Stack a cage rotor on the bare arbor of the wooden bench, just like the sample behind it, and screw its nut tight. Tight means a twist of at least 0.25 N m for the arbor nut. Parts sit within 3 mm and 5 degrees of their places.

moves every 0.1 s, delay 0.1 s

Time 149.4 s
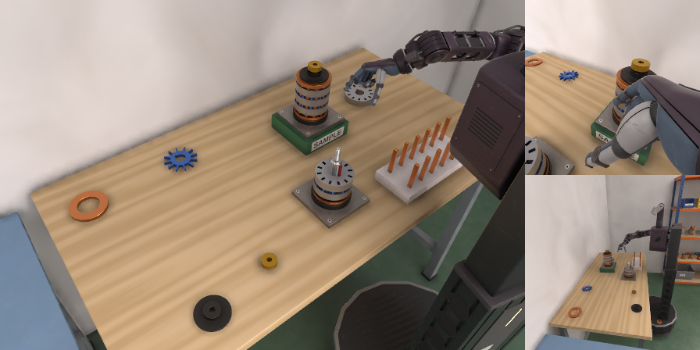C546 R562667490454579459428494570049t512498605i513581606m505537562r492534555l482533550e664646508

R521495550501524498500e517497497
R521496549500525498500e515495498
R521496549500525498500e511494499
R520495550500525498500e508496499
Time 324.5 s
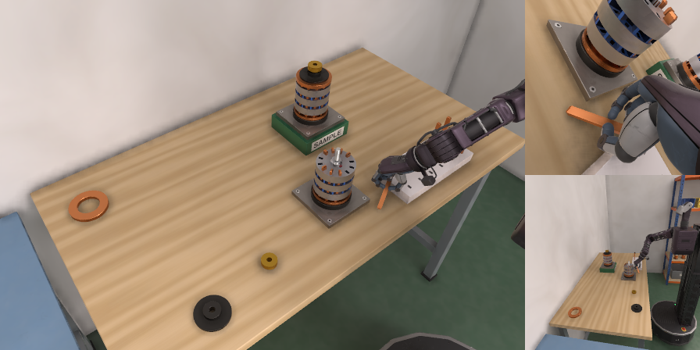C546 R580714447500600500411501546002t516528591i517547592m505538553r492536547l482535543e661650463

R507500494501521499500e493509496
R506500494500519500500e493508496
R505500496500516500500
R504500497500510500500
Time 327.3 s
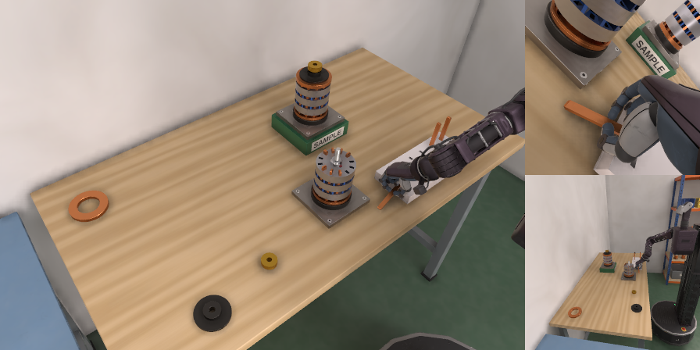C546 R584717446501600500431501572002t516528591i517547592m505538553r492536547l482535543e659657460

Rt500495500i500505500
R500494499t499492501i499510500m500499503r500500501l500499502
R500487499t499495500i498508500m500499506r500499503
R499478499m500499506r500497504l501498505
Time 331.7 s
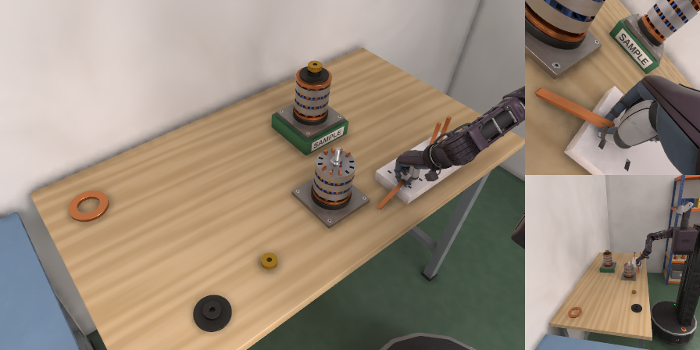C546 R591712452500600500434500575002t513529604i513549605m506537561r492534555l482533549e666648463

Ri501492498m500500497r500500498l500500498
Rt500507498r500500498
hold
Rm500500498r500501498l500501498
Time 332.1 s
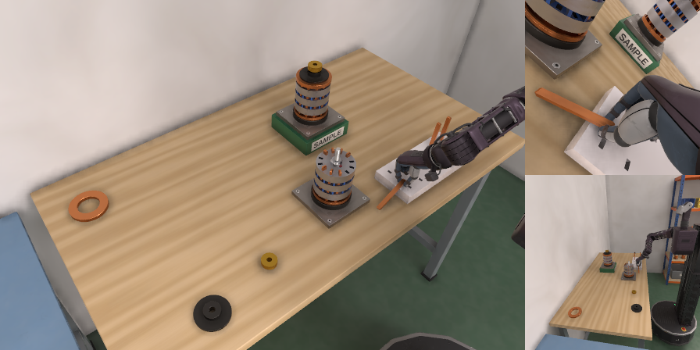C546 R591712452500600500434500575001t513529605i513549606m506537557r492534552l482533546e666648463

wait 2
R499497498
R498495497
R496491496
R495489495e494493503
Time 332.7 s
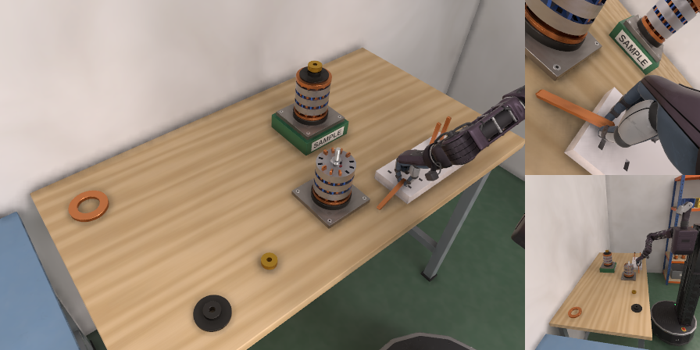C546 R591711451500600500434500575001t513529605i513549606m506537556r492535550l482534545e665648463

R493488494
R493488494
R493488493
R493488493e489491503
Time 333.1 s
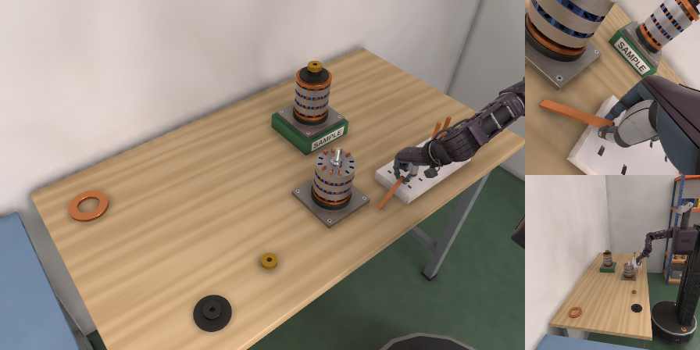C546 R589706449500600500434500575001t513529605i513549606m506537556r492535550l482534545e662646464

R492488492e487488504
R492489493e487487504
R492489493499500500500e489489503
R493490493498500501500e492489503
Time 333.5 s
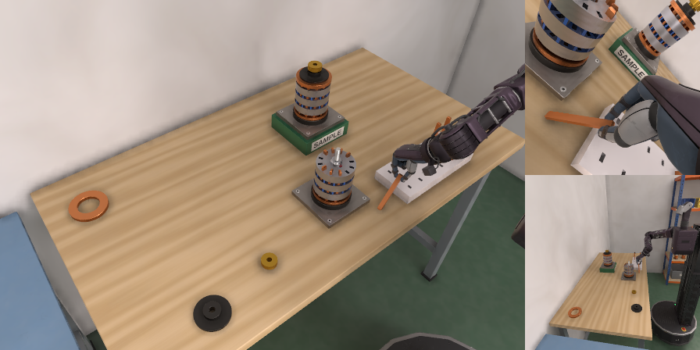C546 R586702447500600500434500575001t512529605i513549606m506537556r492535550l482534545e658642465

R495488495496500504500e500487503
R498487497494500507500e511488503
R500485500493500509500
R501485500492500510500
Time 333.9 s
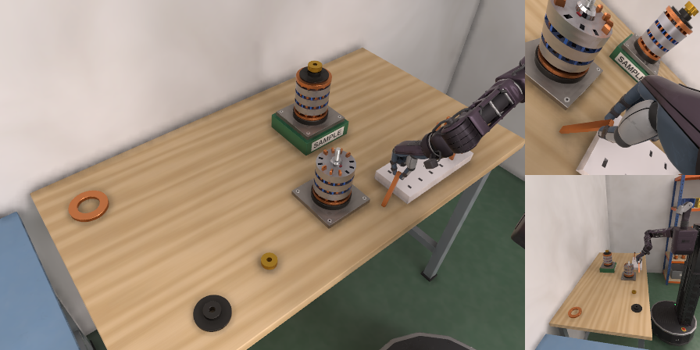C546 R584697445494600494434500575001t512529605i513549606m506537556r492535550l482534545e657637467

R501485500491500510500
R501487500491500509500
R501489500493500508500t502507498r500501499
R501491500495500506500
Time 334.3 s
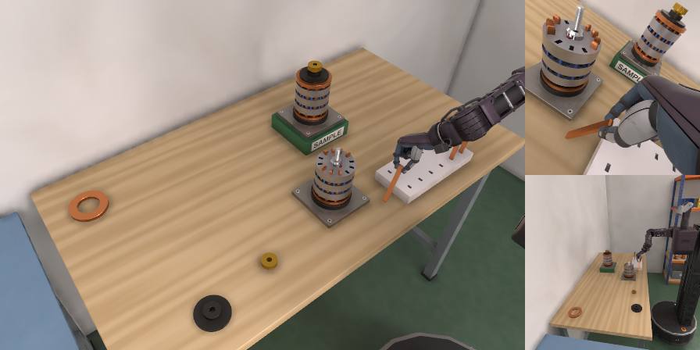C546 R584692446481597482434501575001t512529605i513549606m506537556r492535550l482534545e666636467

hold
R499497499499500502500
R499499499
hold
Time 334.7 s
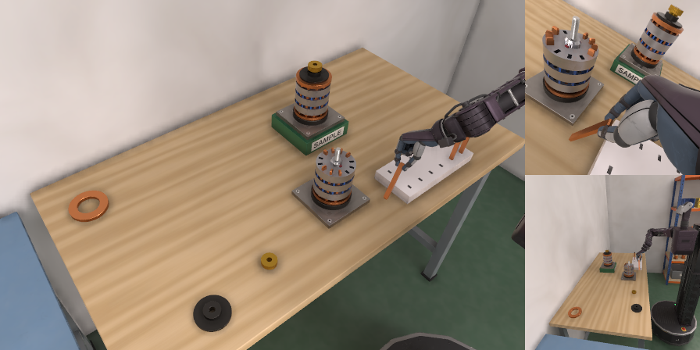C546 R584690445477595479434500575001t513529605i513549606m506537556r492535549l482534545e670635466

hold
Rt501510497i502490497
Ri502490496m500501498r500500499l500500499
Rt501511496r500500498
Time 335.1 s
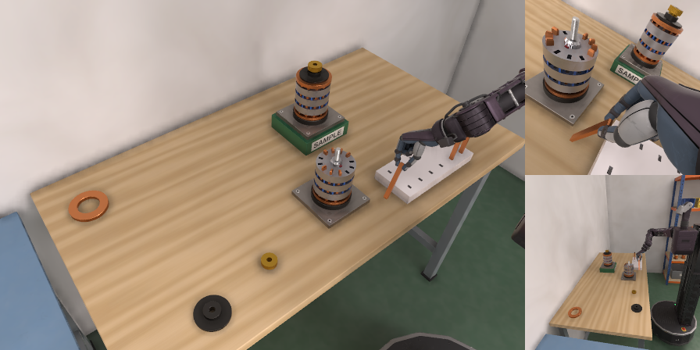C546 R584690446477595479434500575001t513529605i513549606m506537556r492535549l482534545e670635466

Rl500501499
hold
hold
R499500498502500497500
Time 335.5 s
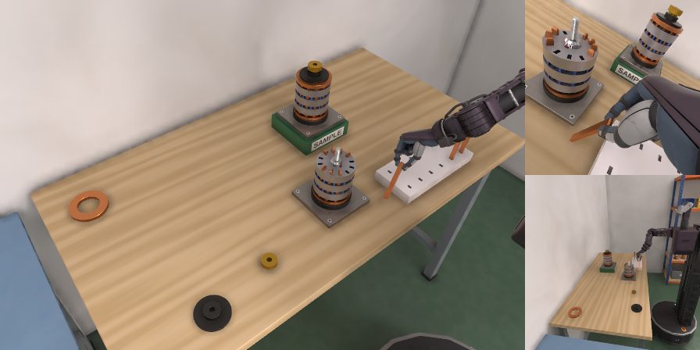C546 R584690446477595479434500575001t513530604i514549605m506538554r492535548l482535543e670635466

R499499498504500495500
R498499498507500492500
R498499498509499490500
R498499497511499488500
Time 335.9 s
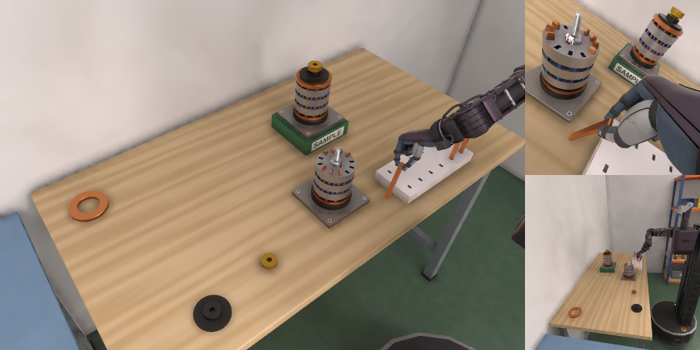C546 R584690445484598485434500575001t513530604i514549605m506538554r492535548l482535543e667635467

R498499497511500488500e468490502
R498500497509500490500e472487502
R498499498506500493500e478485501
R499499498503500496500
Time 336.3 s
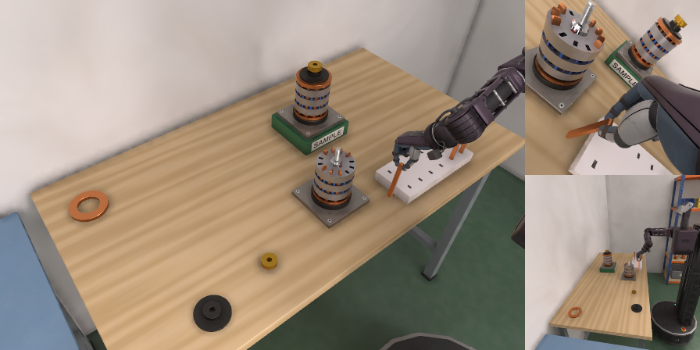C546 R584690445498600498434500575001t513530604i514549605m506538554r492535548l482535543e656631468

R500499499
R500500499501500499500
hold
hold
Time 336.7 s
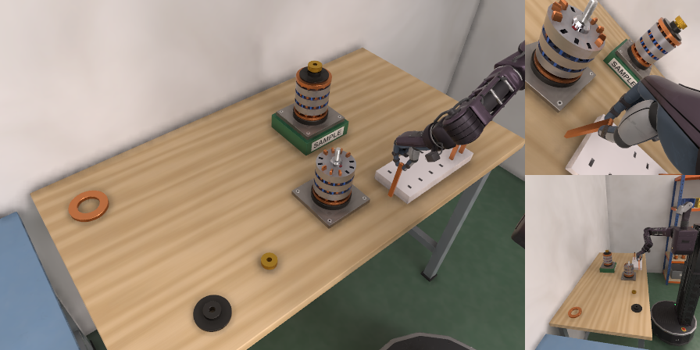C546 R584690445500600500434500575001t513530604i514549605m506538554r492535548l482535543e653629468

hold
R500494499e500491501
R500487499e499485501
R500478499e498474501
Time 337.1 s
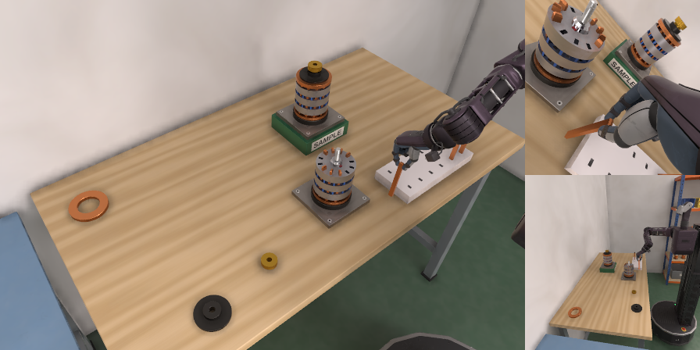C546 R584689445500600500434500575001t513530604i514549605m506538554r492535548l482535543e652628468

R499471498
R499461499e497450497
R500453499e499436493
R500444499e503424486
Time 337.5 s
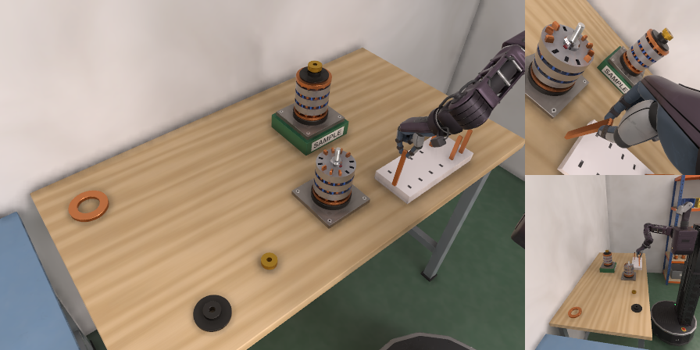C546 R584677445500600500433500575001t513530604i514549605m506538554r492535548l482535543e652617468

R500441498t502510497m500500499r499501499l500500499e509428480
R500439498e514435476
R497440499e516451478
R489448500500498499500e508468483
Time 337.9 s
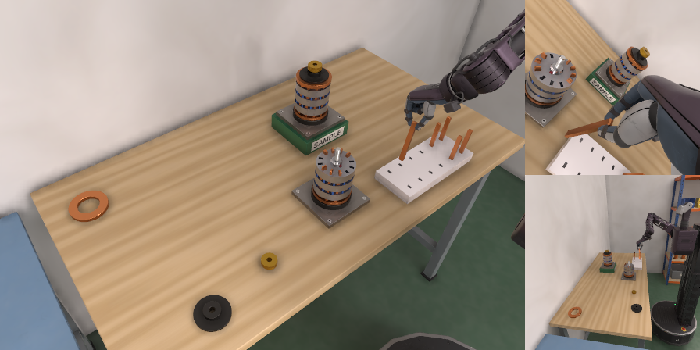C546 R584654445500600500434500575001t514530605i514549605m506538553r491536547l481535543e654589461

R478461501501495499500e495481489
R461477503503490499500e475490492
R447490504505487498500
R439499505506486498500
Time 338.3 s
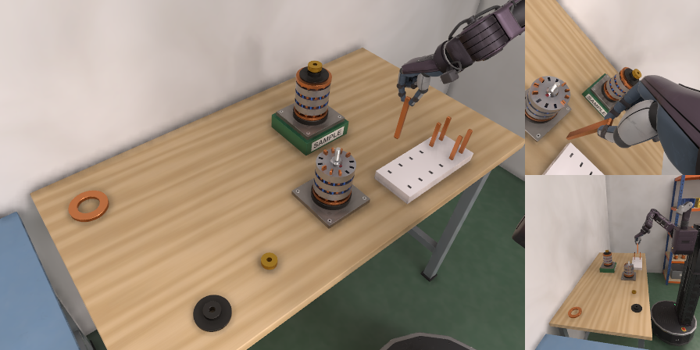C546 R574641446501600503427499569001t514530605i514549605m506538553r491536547l481535542e653579456

R437501505506485498500
R438501506506485499500
R440501505506486499500
R446507504506487500500
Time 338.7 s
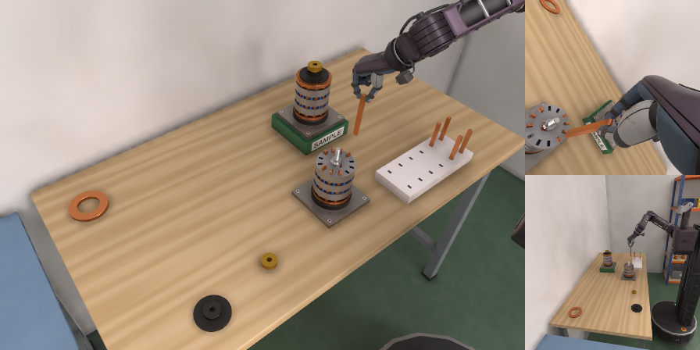C546 R550640449504599510415497553001t514530605i514549605m506538553r491536547l481535542e634582453

R454516503505489500500
R471530502503493500500
R486541500
R497541499501499501500
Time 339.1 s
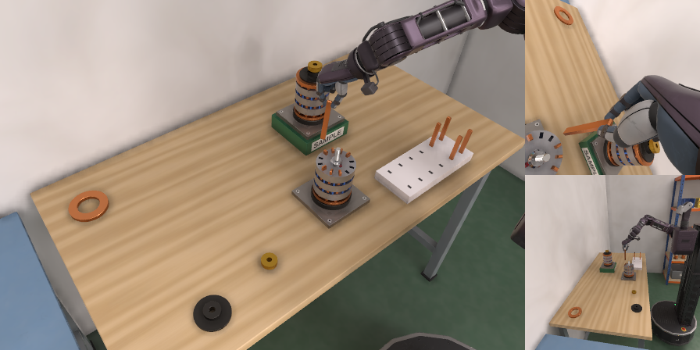C546 R535648450503599516409496542001t514530605i514549605m506538553r491536547l481535542e620590450

R500534499
R501523499
R500515498
R500507499
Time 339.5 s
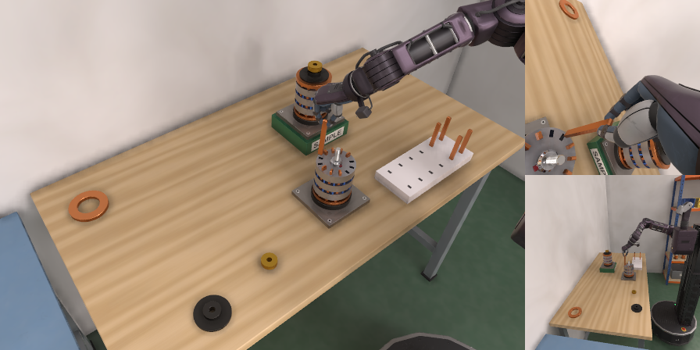C546 R534660450502599516409495541001t514530605i514549605m506538553r491536547l481535542e617598452

R500502499
hold
hold
R501499499
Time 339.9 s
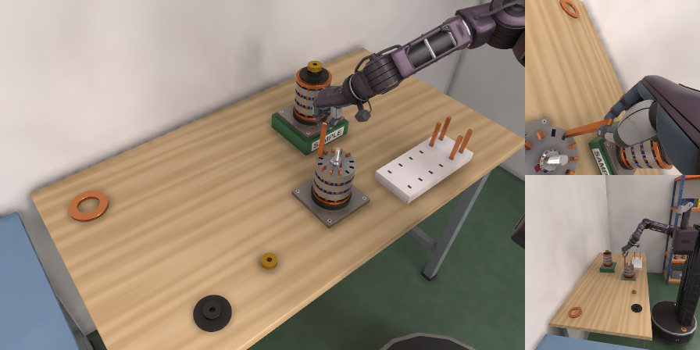C546 R534662450502599516409495541001t514530605i514549605m506538553r491536547l481535542e617599452

R502499500
R503500500
R503501501e502497500
R502502500
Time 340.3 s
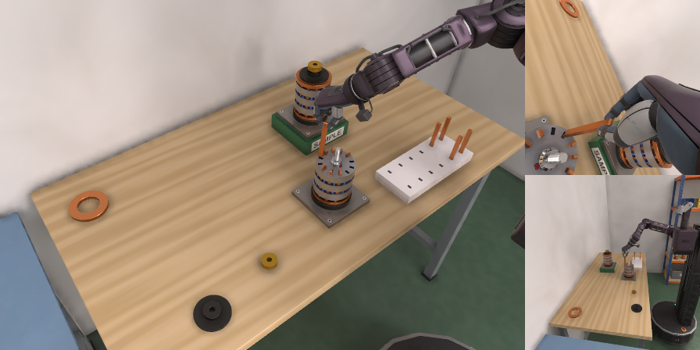C546 R535662451502599516409495541001t514530605i514549605m506538553r491536547l481535542e617599452

R501502499t500510497i501489497
R500503498
R500503499
R500502499
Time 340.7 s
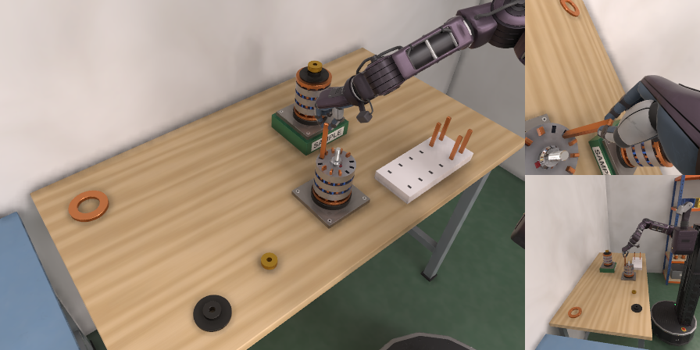C546 R535663451502599516409495541001t513530605i513549606m506538553r491536547l481535542e618599452

R501503498
R501499499
hold
hold
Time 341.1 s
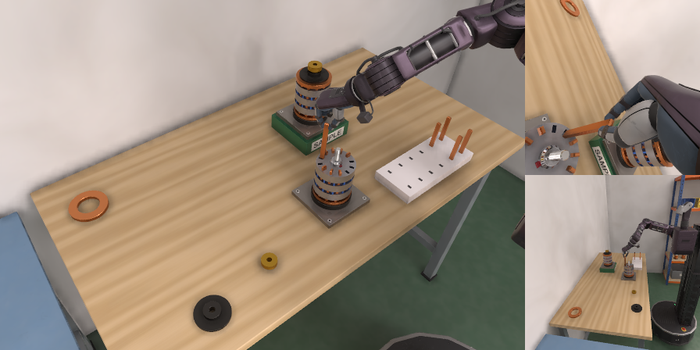C546 R535663451502599516409495541001t513529605i513549606m506538553r491536547l481535542e618599452

hold
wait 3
R500498499
R500497499
R500495499
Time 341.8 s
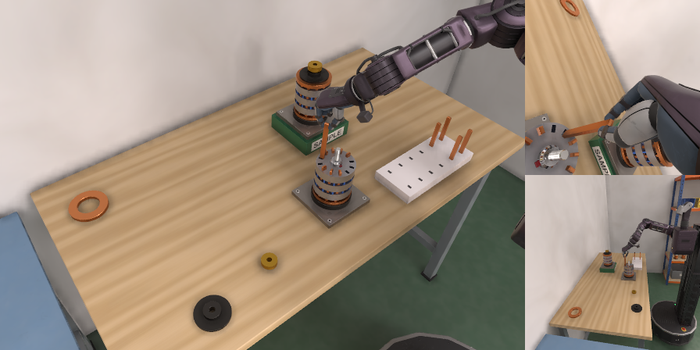C546 R535663451502599516409495541001t513529605i513549606m506538553r491536547l481535542e618599452

R500495499
hold
R500498498
hold
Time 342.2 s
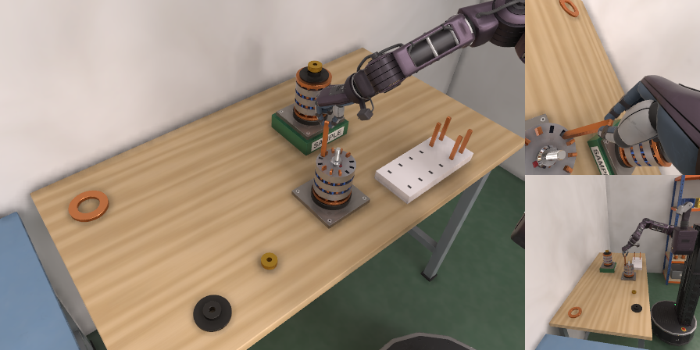C546 R535662451502599516409495541001t513529605i513549606m506538553r491536547l481535542e618598452

hold
hold
hold
R499499498
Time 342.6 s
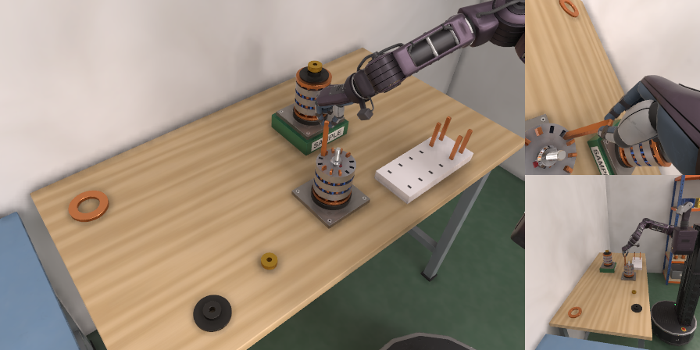C546 R535662451502599516409495541001t513529605i513549606m506538553r491536547l481535542e618598452

R498499497501499500500
R497499496
R498499496
R498499496
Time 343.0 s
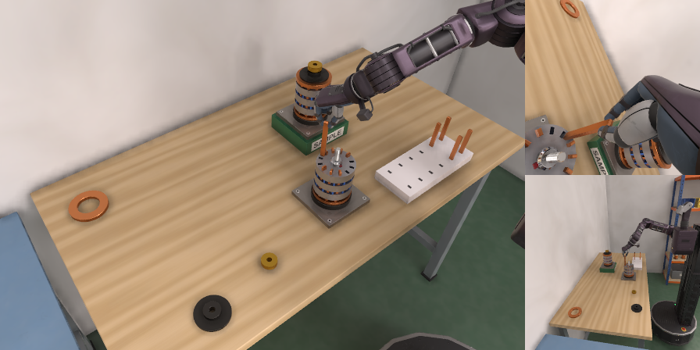C546 R535662451502599517409495541001t513529605i513549606m506538553r491536547l481535542e617598452

hold
hold
hold
hold
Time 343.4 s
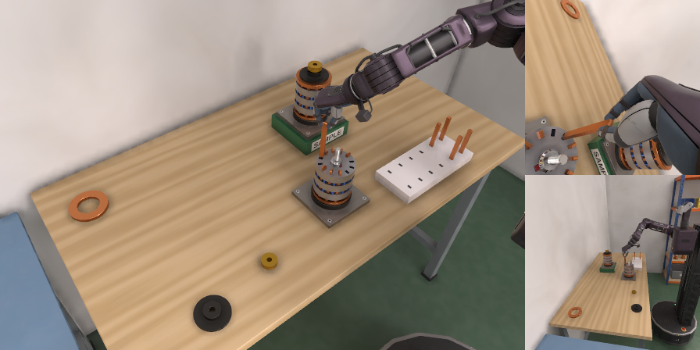C546 R534661450502599517409495541001t513529605i513549606m506538553r491536547l481535542e617598452

R500500500
R499501501
R499502501501500500500
R500502499
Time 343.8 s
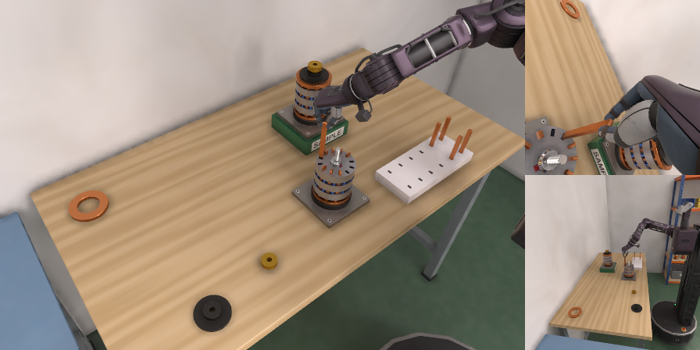C546 R534662450502599517409495541001t513529605i513549606m506538553r491536547l481535542e617598452

R500502498
R500502498
R500502499
R501502499
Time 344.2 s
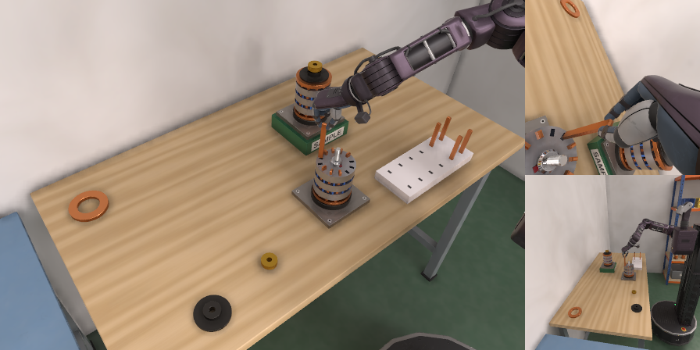C546 R534663451502598518409495540001t513529605i513549606m506538553r491536547l481535542e616599452

R501502499
R500502498
R500502498
R500503497501499501500
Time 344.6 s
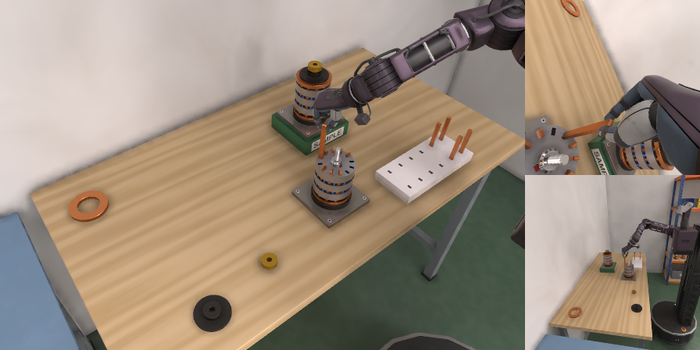C546 R534664451502598518409495541001t513529605i513549606m506538553r491536547l481535542e616600452

hold
hold
hold
R501503498
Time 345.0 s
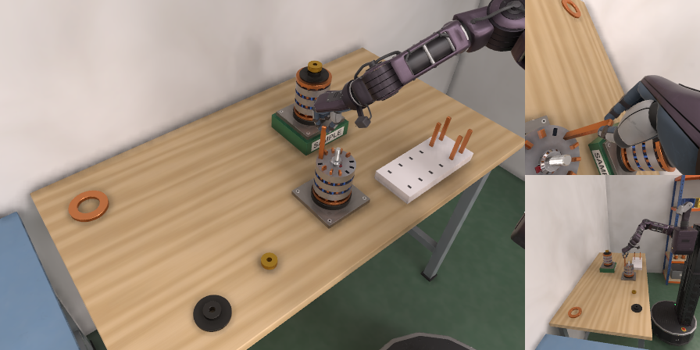C546 R534665450501598518408494540001t513529605i513549606m506538553r491536547l481535542e616600452

R501508497501501500500
R501515497
R500520497
R500525498501500500500
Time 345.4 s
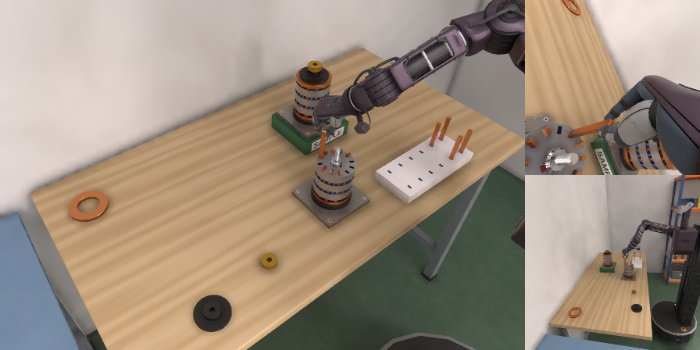C546 R534669450501598519409493540001t513529605i513549606m506538553r491536547l481535542e616602452

R500527498
R500526499e499524504
R500522499
R501517499
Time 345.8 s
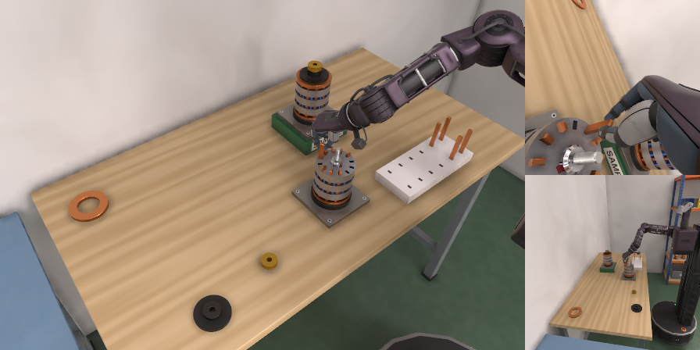C546 R534679450501598520409493540001t513529605i513549606m506538553r491536547l481535542e614609453

R500510499
R500505498
hold
hold
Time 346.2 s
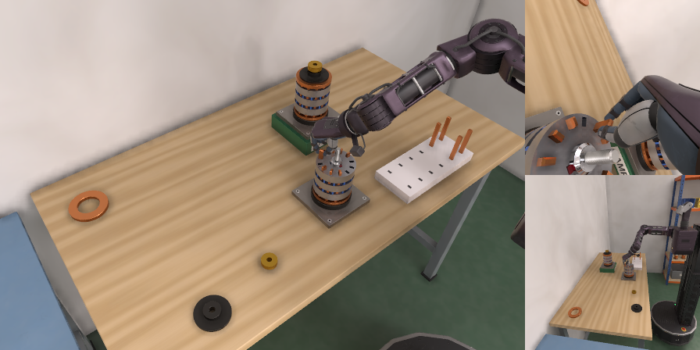C546 R534683450501598520409493540001t513529605i513549606m506538553r491536547l481535542e614614453

hold
Rt501505499i501494498
R500498499t499500500i500499500
R500496499t500498500i500502500
R501492499t500496500i499504500
R501485499t500495499i499507499m500500502r500500501l500500501
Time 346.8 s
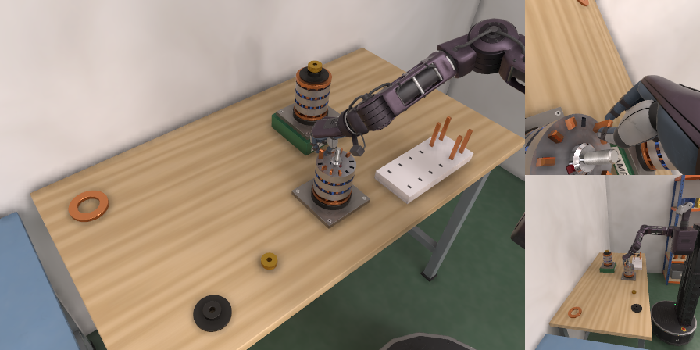C546 R534683450501598520409493540004t513527605i513550606m506538553r491536547l481535542e614614453

R503477499500499500500t500497499i499505499m500500503r501497503l501498503
R512474501499495499500t500499500m500500504r500499504l500499503
R525476504498489499500i500499500m500498504r500498504l501498505
R541484509497482498500i500499500m499498504r500500505l500500503e549482522
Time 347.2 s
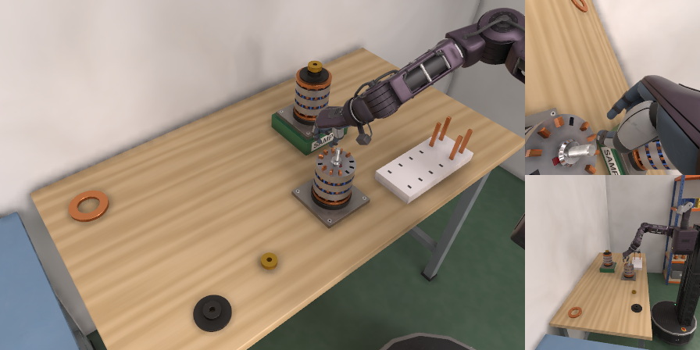C546 R537674450501598519407494537010t513524604i512556605m506537556r492534550l482534545e617609455

R552492512496477498500m499500502l500500502e560485523
R559497514495475498500m500500502l500500501e564487519
R561498513495474497500m500500502r500500502l500500501
R560498513495474497500m500500502
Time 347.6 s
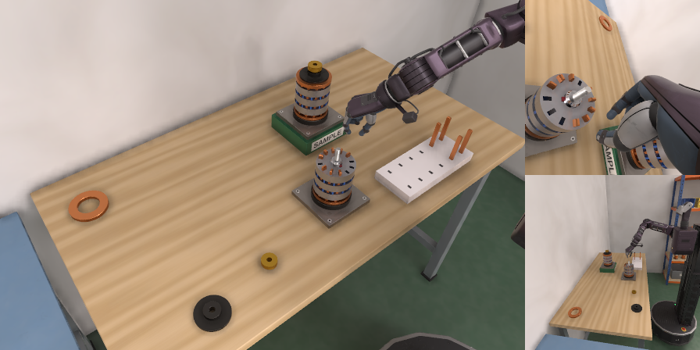C546 R557671456498599514400497508009t513524605i513555605m505536560r492534554l482533548e638603463

R559498513495473497500m500500502l501500501
R558499513495474497500
R559499513495474497500m500501501
R559499513494474497500l500499501
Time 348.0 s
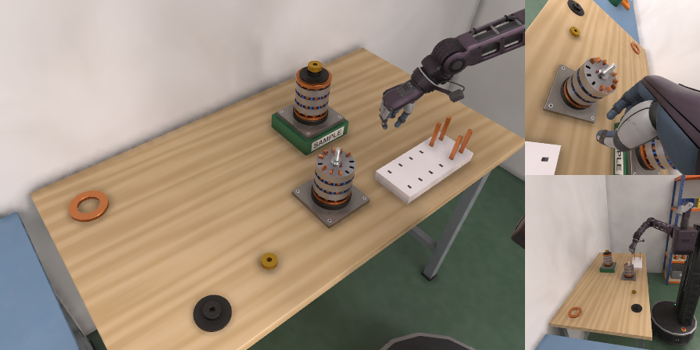C546 R580671461498600508404500473009t513524605i513555605m505536562r492534556l482533549e662603466

R557498512494474497500
R548498509495477498500
R534499506497483498500
R519500504498491499500
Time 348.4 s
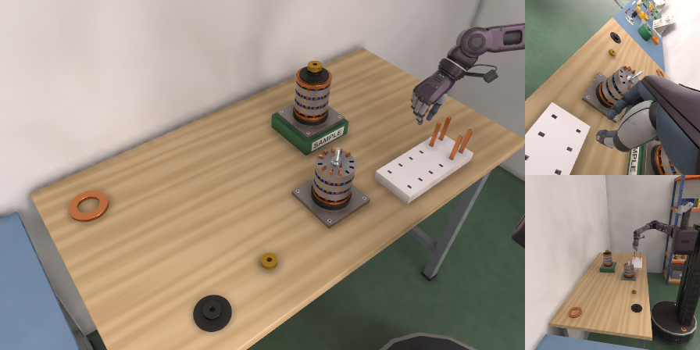C546 R600670466499600501417499444009t513524605i513555605m505537562r492534556l482532550e680613465

R507500501
hold
R500500499500500499500
hold
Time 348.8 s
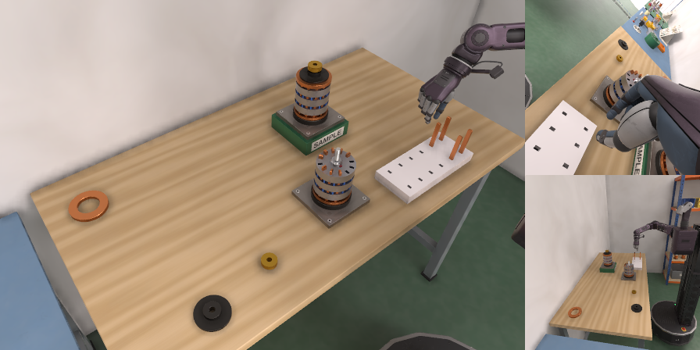C546 R603670467499600500420499440009t513524605i513555605m505537562r492534556l482532550e683614464

B501497500
B504486500
B508472501
B511460502
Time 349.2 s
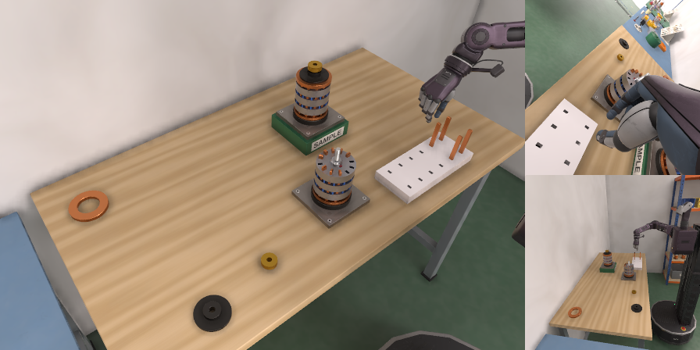C546 R605670468500600500420500440009t513524605i513555605m505537562r492534556l482532550e684614466

B513453502
B514451501
B513455501
B510466501
